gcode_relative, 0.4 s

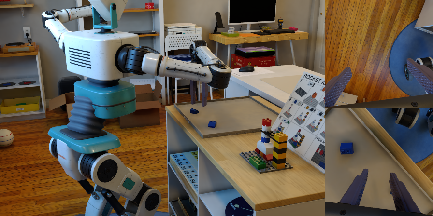R 414 -218 92, -1 0 -100, -19 98 0, 50. L 383 503 239, 0 0 -100, 0 -100 0, 128. Base. Camera -853 -1387 640, 63 71 -32, 74 -67 -3

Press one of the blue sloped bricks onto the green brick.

T1 G91 G1 X47.9 Y67.6 Z-10.0 A0.1 B0.1 C-6.9 S49.6
